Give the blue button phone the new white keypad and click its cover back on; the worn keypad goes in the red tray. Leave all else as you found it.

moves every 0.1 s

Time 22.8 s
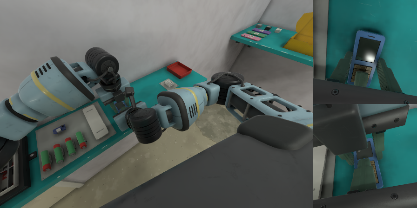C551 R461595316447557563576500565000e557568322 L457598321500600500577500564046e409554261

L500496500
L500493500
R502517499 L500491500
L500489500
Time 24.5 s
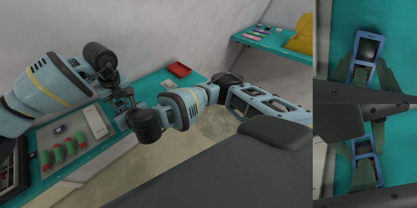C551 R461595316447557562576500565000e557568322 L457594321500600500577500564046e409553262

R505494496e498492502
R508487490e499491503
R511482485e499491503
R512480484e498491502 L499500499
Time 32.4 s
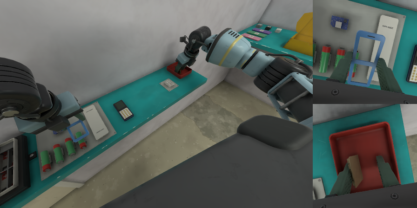C551 R528599392477593527576500565043e592554319 L427581293479595525577500564046e377543234

R499489500
R498477498
R493469489e505487499
R488469477e507486499
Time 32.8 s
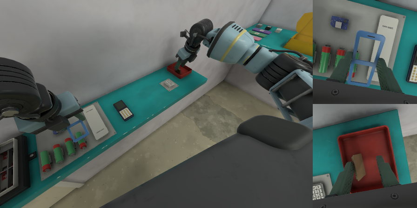C551 R527591390477593527576500565043e592551319 L427581293479595525577500564046e377543233

R481482465
R476498457
R475507455
R476509458499501501500
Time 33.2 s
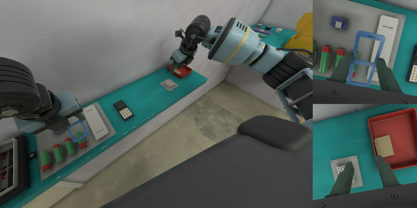C551 R518587372478593528576499565043e595550318 L427581293479595525577500564046e377543234

R482508467
R487505476
R493502488
R498501496
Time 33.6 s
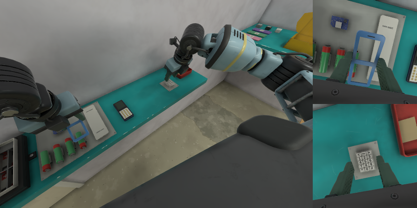C551 R512589362477594527577500564043e595551318 L427581293479595525577500564046e377543234

hold
hold
R498509503
R496518505
R497518503
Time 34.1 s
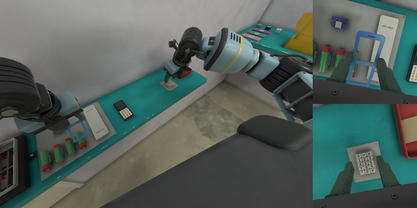C551 R511593362477594527577500564043e594553318 L427581293479595525577500564046e377543234

R499511501
R500506500
hold
hold
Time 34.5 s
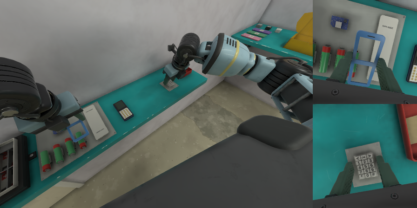C551 R511596363477594527577500564043e594554318 L427581293479595525577500564046e377543234

hold
R500499500500500500484
hold
R500500500
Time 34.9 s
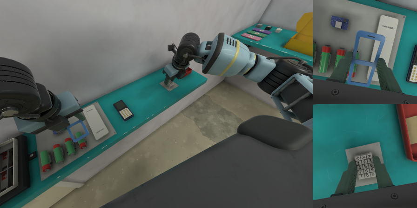C551 R511596363477594527577500564031e594554318 L427581293479595525577500564046e377543234

hold
R500495500
R500485500500500500493
R492479493500500500504
R479481480e487491507
